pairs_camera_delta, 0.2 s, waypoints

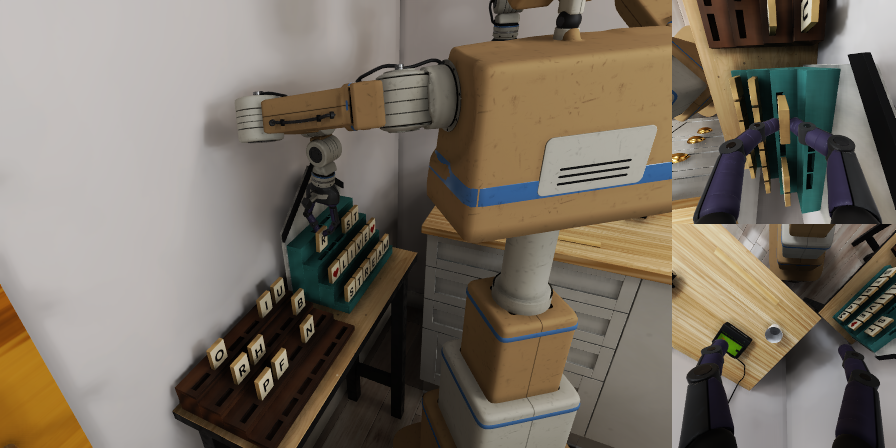R 432 -340 1188, 6 86 51, -98 14 -12, 126, tips 0 -74 146, 0 74 147. L -39 17 1209, -5 83 56, -88 -30 36, 7, tips 0 12 145, 0 -11 146. Base. Camera 1646, -6 -86 -51

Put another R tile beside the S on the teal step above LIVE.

R: position x=+0 y=+0 z=+0 rotation rx=+0.0 ry=-0.1 rz=+0.1 | L: position x=+25 y=-21 z=+38 rotation rx=-0.1 ry=+0.0 rz=-0.1 grip=-7 thumb thumb_x=+0 thumb_y=-9 thumb_z=-4 index index_x=+0 index_y=+15 index_z=-7
